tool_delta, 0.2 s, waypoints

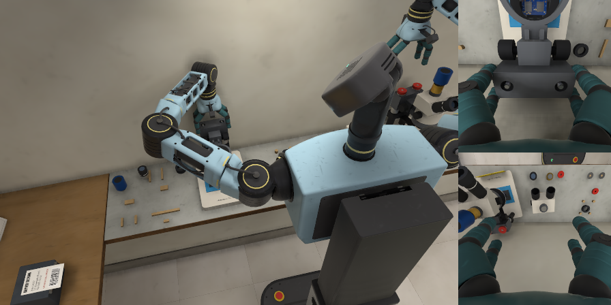R 485 584 884, 0 100 0, -98 0 -19, 101, tips 18 -59 131, 19 59 131, -19 59 131, -19 -59 131. L -124 813 900, 0 100 -1, -98 0 -19, 98, tips 19 56 131, 19 -58 131, -19 -58 131, -19 57 132. Base. Camera 1875, -6 73 68, 100 8 0

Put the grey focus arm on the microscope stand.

R501500500500500500500t500499500i500500500m500500500r500500501 L501500512500501500485t500460498i500562491m500561491r500442492 B500500500
